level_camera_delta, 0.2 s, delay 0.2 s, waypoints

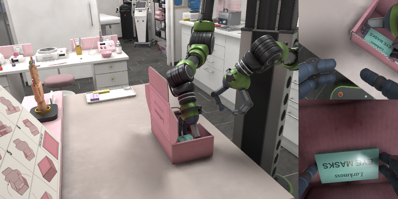R 115 508 798, 1 100 1, -29 0 96, 103, tips 0 -61 145, 12 59 147, -12 59 147. L 244 400 790, -29 90 -31, -73 0 68, 34, tips 0 26 129, 12 -26 130, -12 -25 131. Base. Camera 527, -2 39 92, 100 5 0

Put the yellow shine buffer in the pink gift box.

R499444503499501501504t500499500i500503500m500501500 L499500501500500500501t500500500i500499500m500499499 B500500500
